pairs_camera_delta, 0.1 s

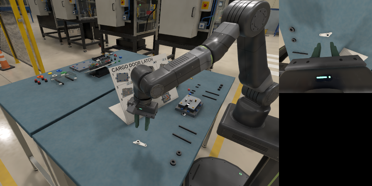R 10 137 650, -2 85 53, -93 -21 31, 31. Base. Camera 553, 2 -86 -52

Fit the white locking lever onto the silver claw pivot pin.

position x=-16 y=+41 z=+0 rotation rx=-0.5 ry=-0.6 rz=+0.1 | base forward=+0 left=+0 turn_left=+0.0
